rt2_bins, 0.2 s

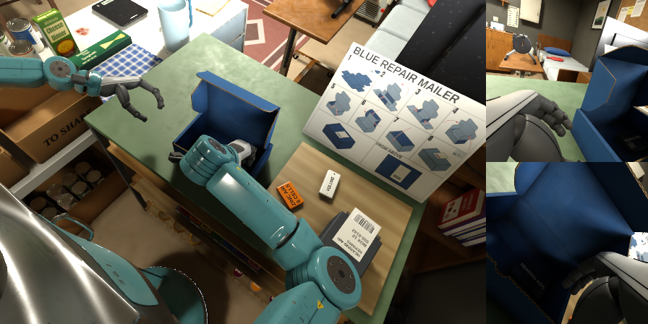R 463 -43 114, 2 -15 -99, 100 7 1, 63, tips 15 8 125, 21 85 126, 4 86 125. L 464 256 121, 0 -82 -57, -100 0 0, 47, tips 15 -16 124, 21 -78 125, 4 -78 125. Base. Camera 179 -198 720, 45 23 -86, 58 -81 9

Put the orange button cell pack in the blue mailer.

0 113 105 130 141 127 112 88 128 128 128 128 128 128 128 128 128 128 128 128 128 128 128 130 128 128 128 128 128 128 128 128 128 128 128 128
